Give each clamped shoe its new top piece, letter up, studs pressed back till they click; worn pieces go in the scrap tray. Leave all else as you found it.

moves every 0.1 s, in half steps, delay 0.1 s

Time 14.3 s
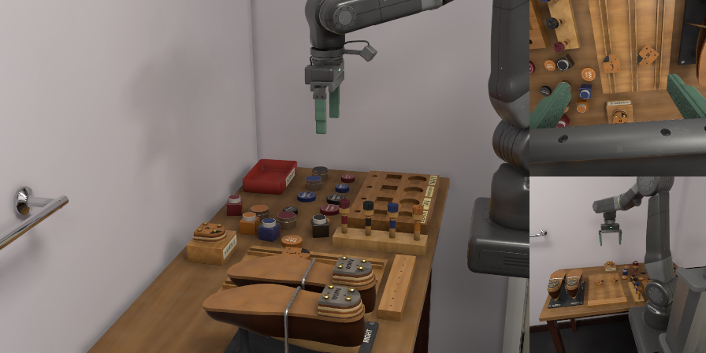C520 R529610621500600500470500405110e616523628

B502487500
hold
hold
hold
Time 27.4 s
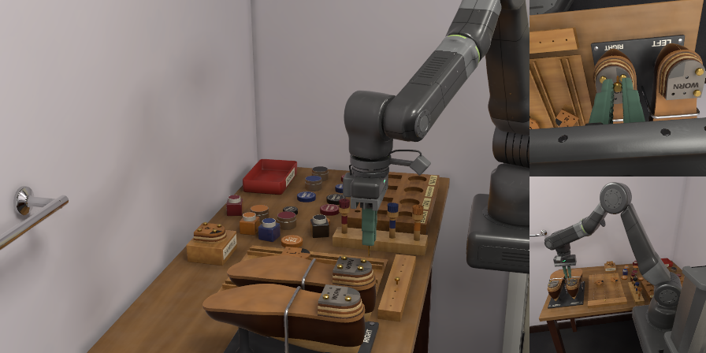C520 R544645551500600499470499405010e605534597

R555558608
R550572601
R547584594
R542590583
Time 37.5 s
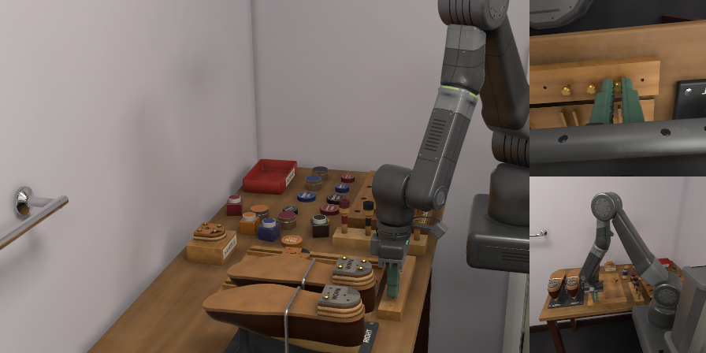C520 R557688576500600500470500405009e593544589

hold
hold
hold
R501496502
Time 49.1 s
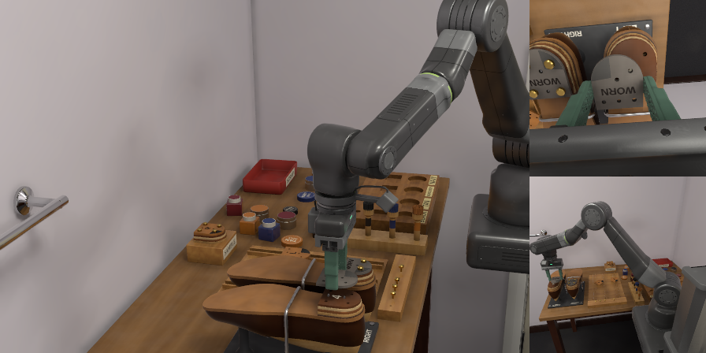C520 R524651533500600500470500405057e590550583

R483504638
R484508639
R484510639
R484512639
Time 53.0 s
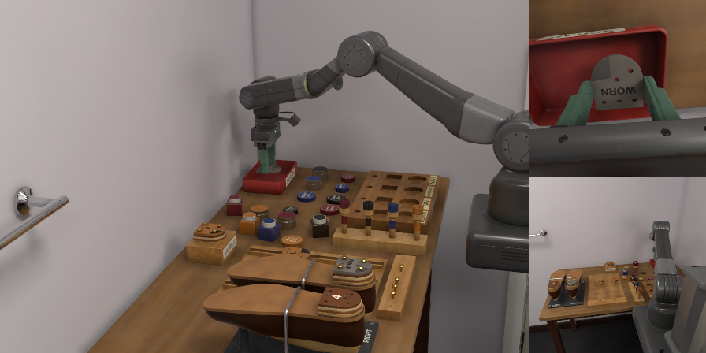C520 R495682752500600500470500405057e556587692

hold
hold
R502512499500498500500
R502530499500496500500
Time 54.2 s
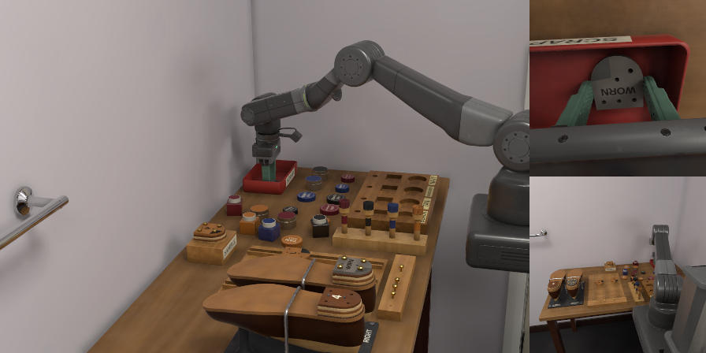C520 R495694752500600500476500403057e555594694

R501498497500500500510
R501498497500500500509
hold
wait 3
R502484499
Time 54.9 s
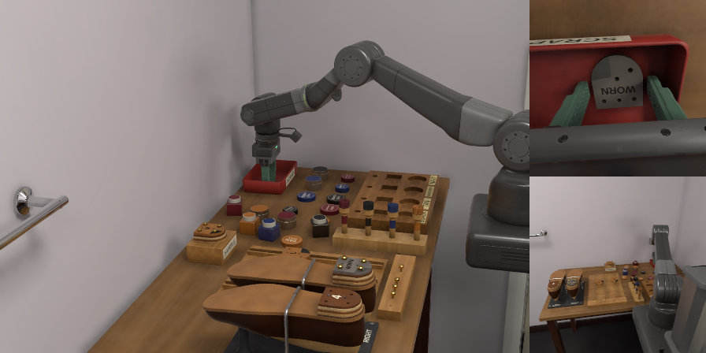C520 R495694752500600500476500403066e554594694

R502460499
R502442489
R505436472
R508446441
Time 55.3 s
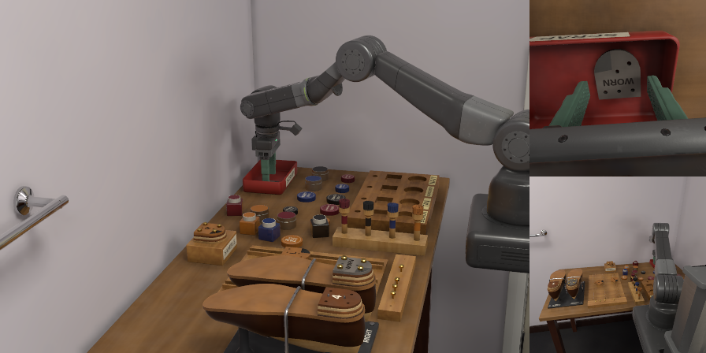C520 R495686751500600500476500403066e556586691

R513468406500502500500
R514486379
R516492368500502500500
R516494365
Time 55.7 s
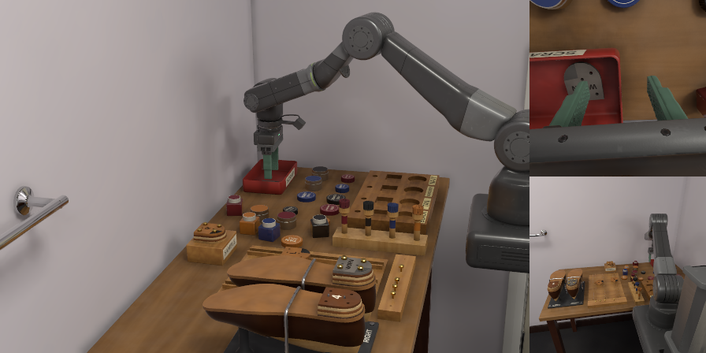C520 R497680730499600500475500403066e559570678

R518496364499502498500
R518498364499502498500
R518498364500502500500
R518496364
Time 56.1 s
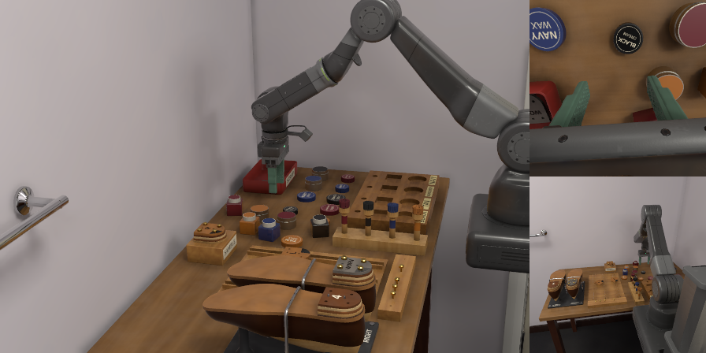C520 R501680701500600501473500404066e561559662

R516496365498502501500
R516496365
R516498365499502498500
R518498364499502498500
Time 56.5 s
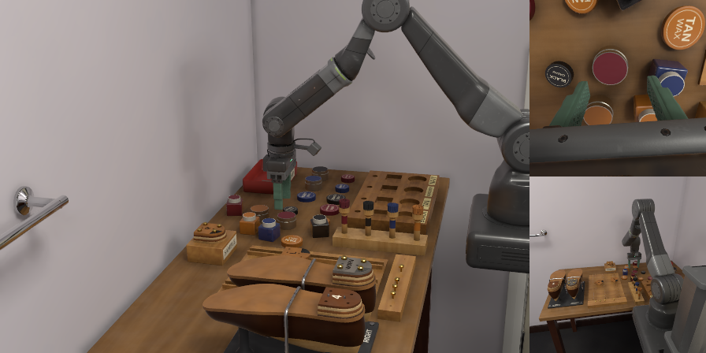C520 R505679672499600501472500404066e564552646

R516498365498502501500
R517498369498502501500
R516500375
R515506398
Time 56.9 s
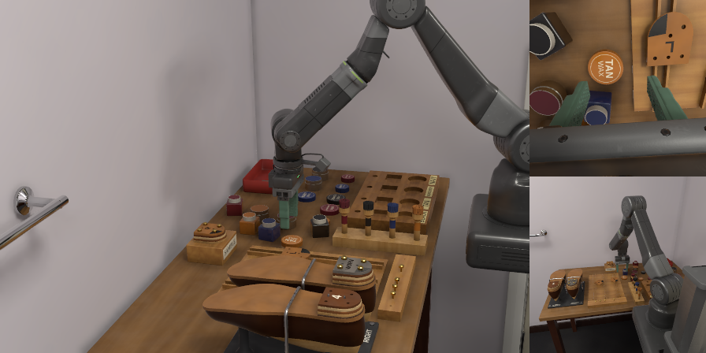C520 R508679644499600501471500404066e567549630

R511514434
R506516469
R503508491
R502500499500502500500
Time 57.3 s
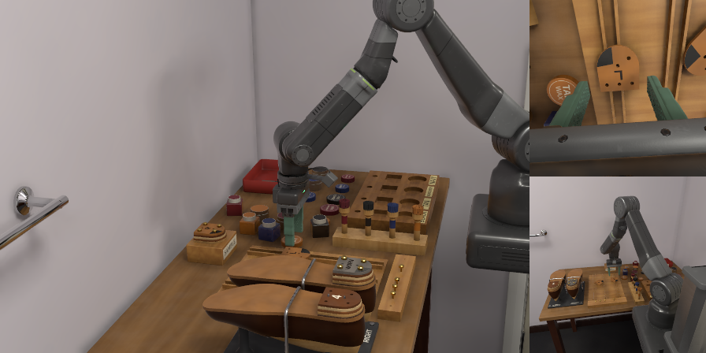C520 R509682631499600500471500404066e567550625

hold
hold
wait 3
R503498505
hold
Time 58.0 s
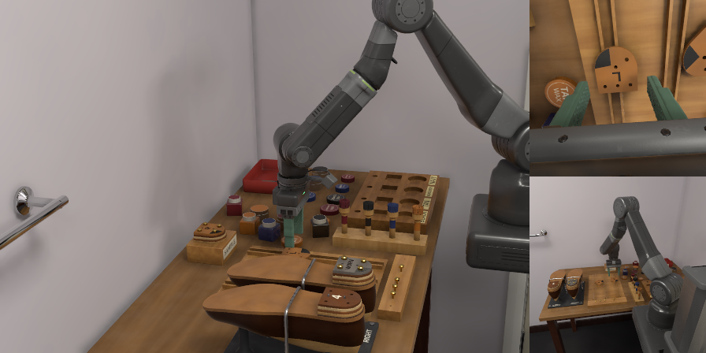C520 R509682631499600501470500405066e567550625

hold
hold
R503508501
R503520501
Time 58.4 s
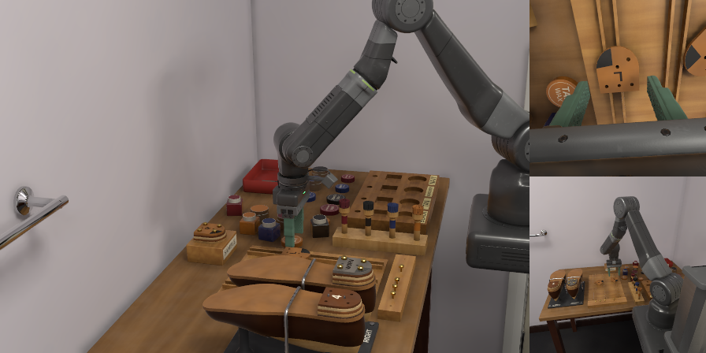C520 R510682631499600501470500405066e566551625

R501530502
R501534502497500499500
R503532501
R503526501
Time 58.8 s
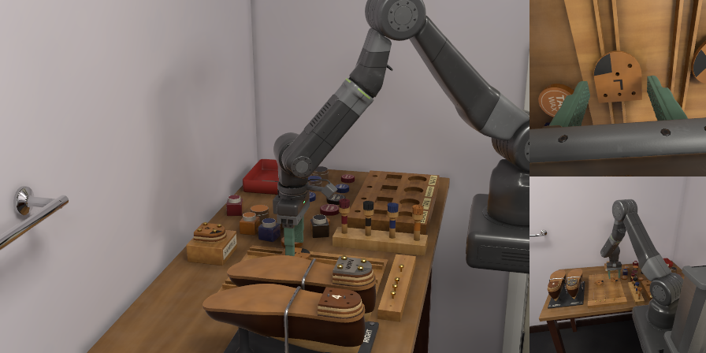C520 R509689631500600499470499405066e562555624

R503516501
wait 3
R503498501500500500460
R502498499500500500460
R500498500500500500460
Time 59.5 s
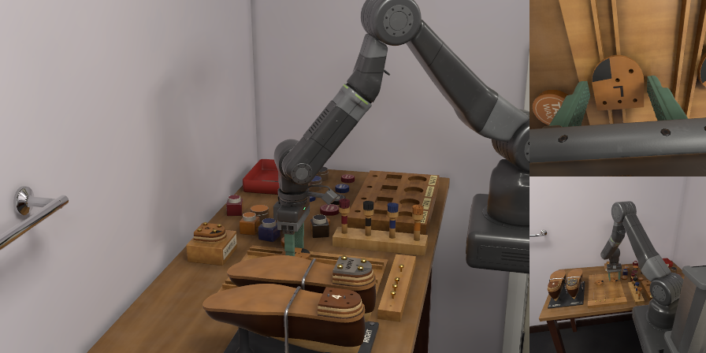C520 R510692631500600499470499405066e561556624

R501498502
R501498502501500502460
R503498501501500502490
R503494501500500500490
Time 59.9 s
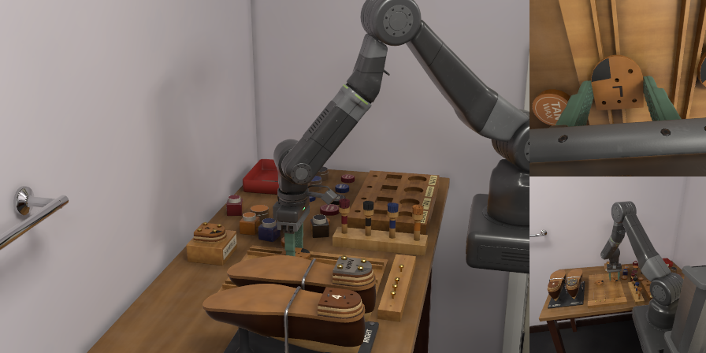C520 R509692631499600500470500405057e561556624

R503486501500500500490
R503468493
R506444477
R511428446
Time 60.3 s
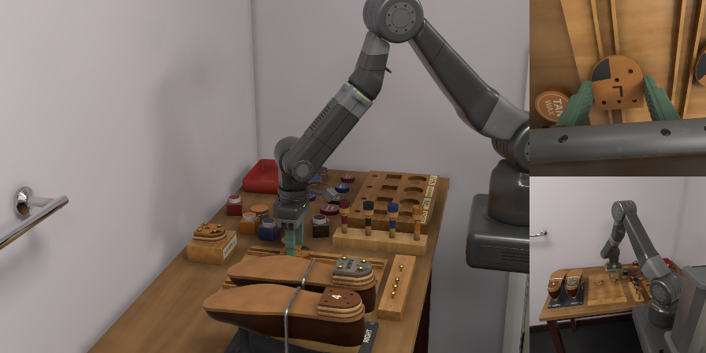C520 R510687630499600500470500405057e565552623

R514426408
R518428381
R519430373
R519432373
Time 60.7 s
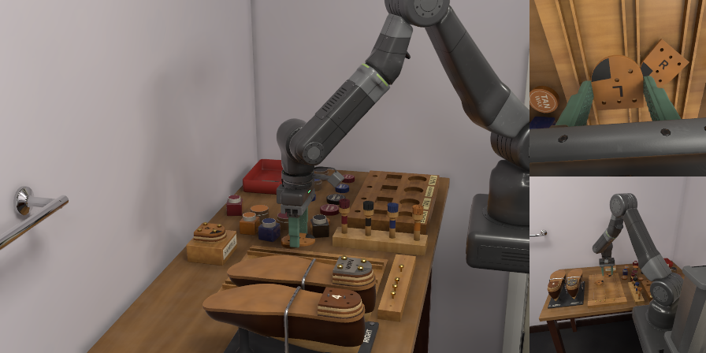C520 R513672609499600501470500405057e577544613

R519434373
R521436372
R521438369
R521448364
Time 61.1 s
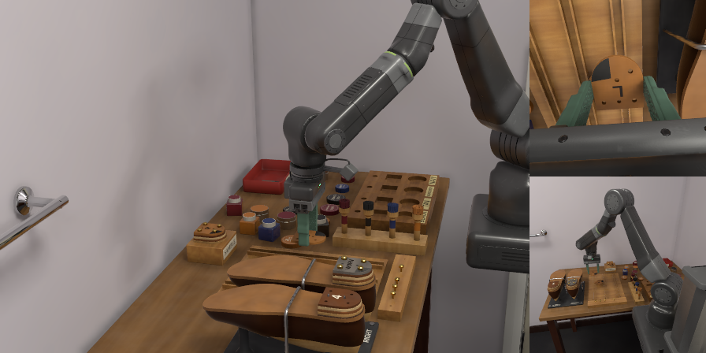C520 R517658582499600501470500405057e587541603

R521466362
R522482359
R521488357
R522494359
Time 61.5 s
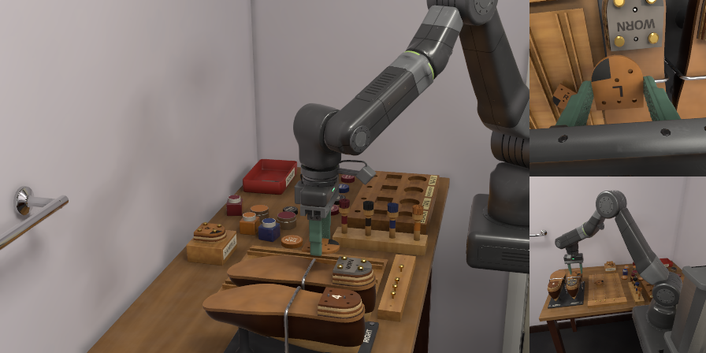C520 R521651552500600501470501405057e590546590

R522498363
R518506388
R511516427
R505516465
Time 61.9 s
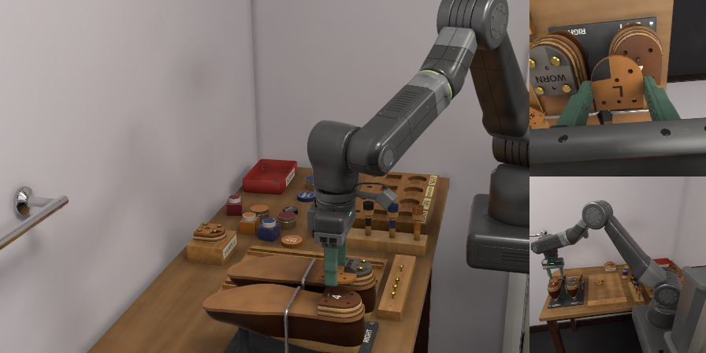C520 R525652525500600501470501405057e590554577

R502508489
R502500499
hold
hold
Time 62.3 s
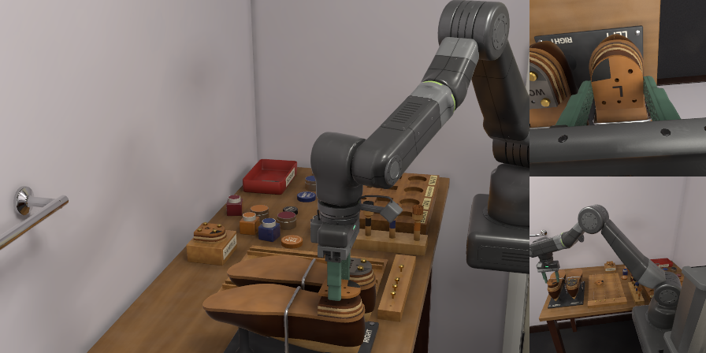C520 R525654522500600500470500405057e590555576

R501506502501500497500
R501514502
R501518502
R502514503
R502508503
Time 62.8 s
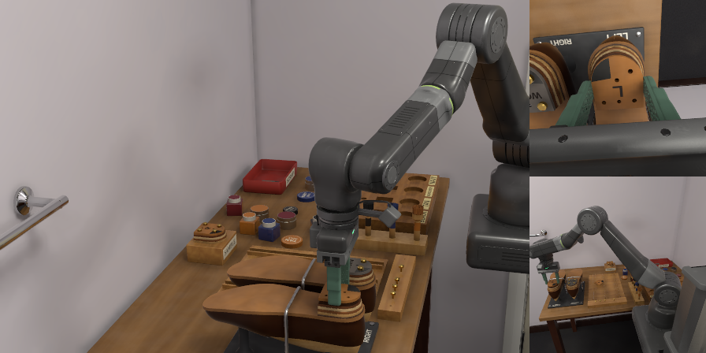C520 R525657522501600500470501405057e589557575

hold
hold
R501500502500500500510
R501500502500500500508
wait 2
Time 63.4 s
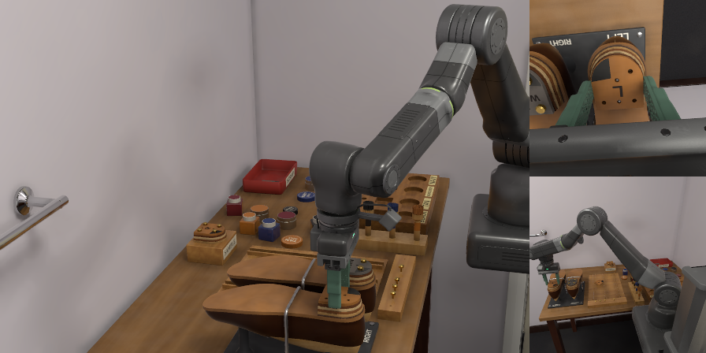C520 R525657522501600501470501405059e589557575

hold
hold
R502488503
R503472505
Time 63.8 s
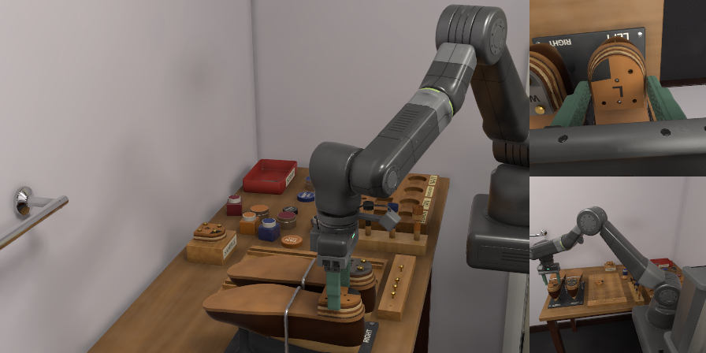C520 R525658522501600501470501405065e589557575

R514460527
R532458561
R548466591
R557484611
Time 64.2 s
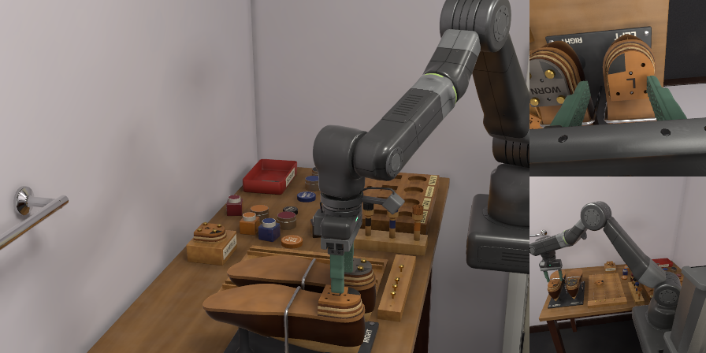C520 R530650531501600500470501405065e595546584

R560500619
R561510621
R562520618
R559530617500500500500
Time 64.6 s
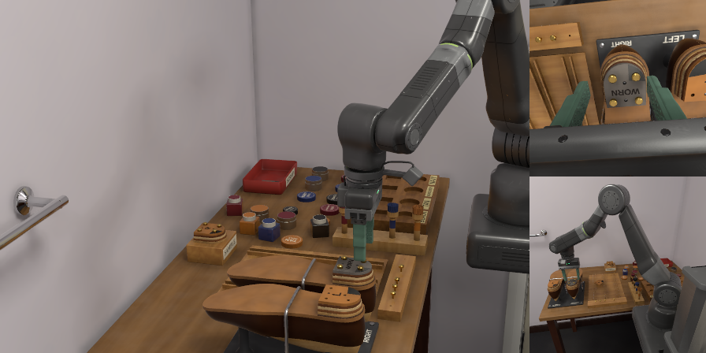C520 R542651556500600500470500405065e604535599

R558540613
R556552610
R554562606
R551568603
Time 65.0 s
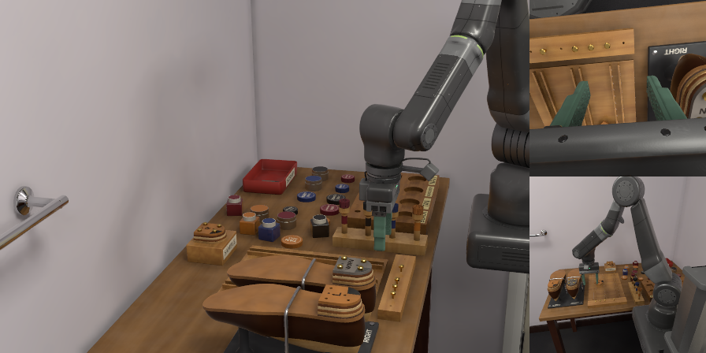C520 R554661579500600500470500405065e606531607

R551572599
R547574594
R539572578
R526570552
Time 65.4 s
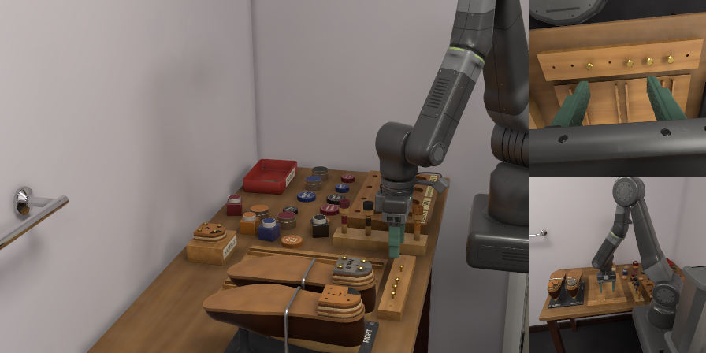C520 R564676600501600500470500405065e599534607

R514558527
R507538510
R502520503
hold
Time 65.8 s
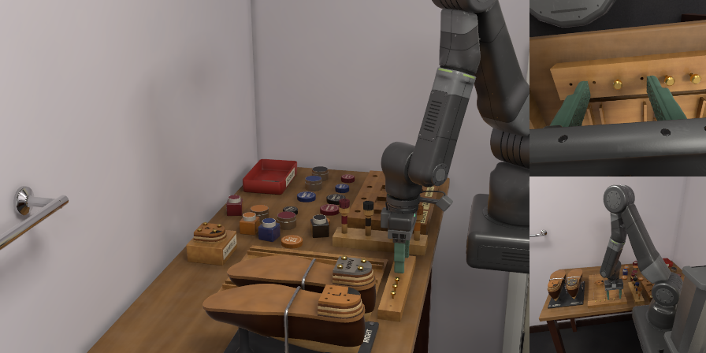C520 R567687605501600500470500405065e590540602

hold
hold
hold
R503500501498500501460
R503500501498500501460
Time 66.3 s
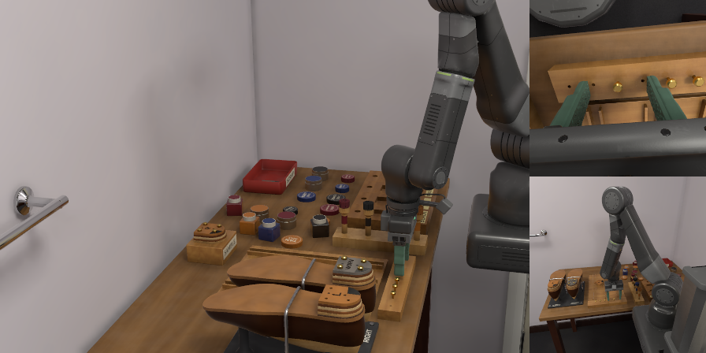C520 R567688605500600500470500405065e590540602

R501498502500500500460
hold
R500498500500500500460
R501500502500500500474
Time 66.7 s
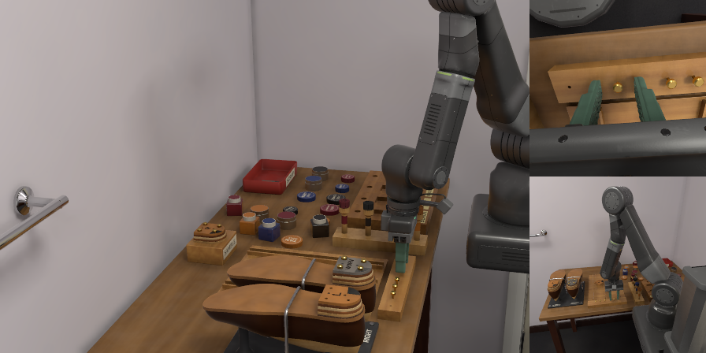C520 R567688605500600500470500405025e590540602

hold
hold
hold
hold
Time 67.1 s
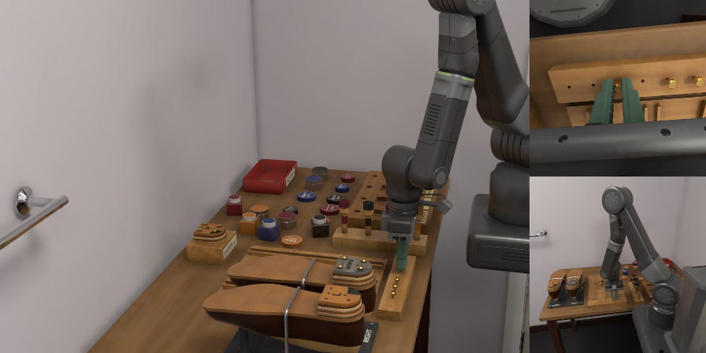C520 R567688605500600500470500405009e590540602

R501496502
R501488502
R501482502
R501480502
R501478502
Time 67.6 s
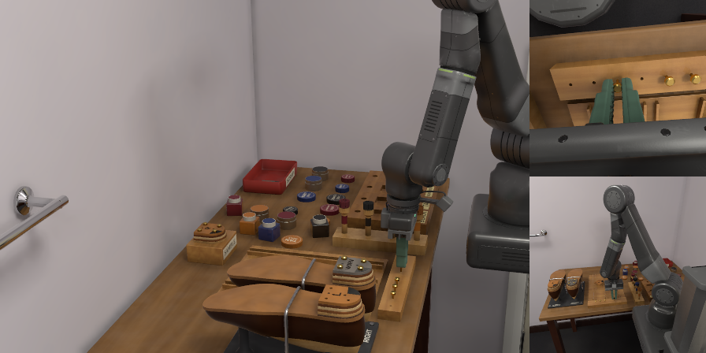C520 R567685605500600500470500405009e593537604

R501474502
R501478502
hold
hold
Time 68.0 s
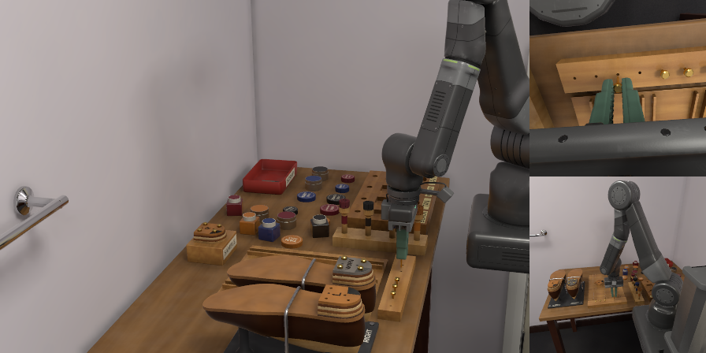C520 R567681605500600500470500405009e597535606

hold
hold
R499478498
R497456492
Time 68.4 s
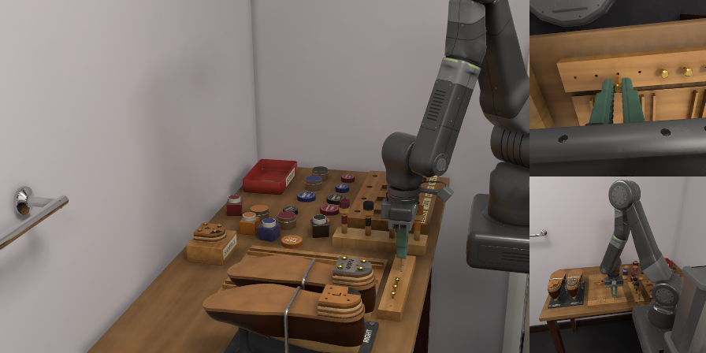C520 R566679604500600500470500405009e598534607

R484434470
R470422443
R454422415
R444432398
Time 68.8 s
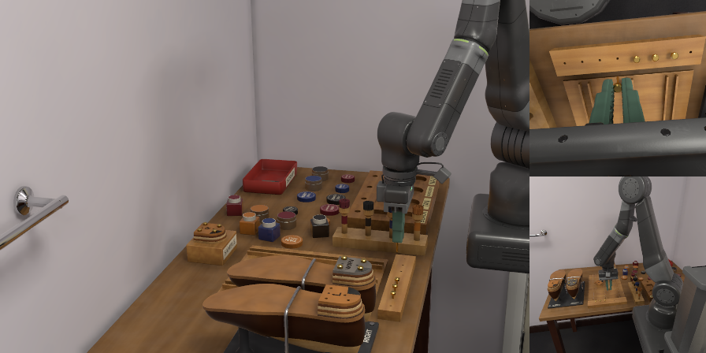C520 R560664593500600500470500405009e608529611

R440438391
R438440389
R437442388
R436448386
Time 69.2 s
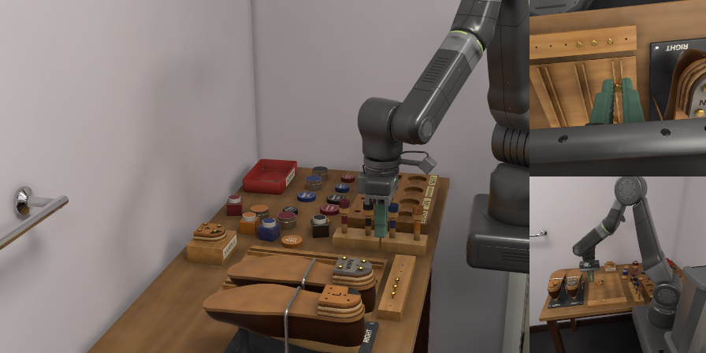C520 R547651569500600500470501405009e607531605

R435458384
R436468382
R436478382
R434486380
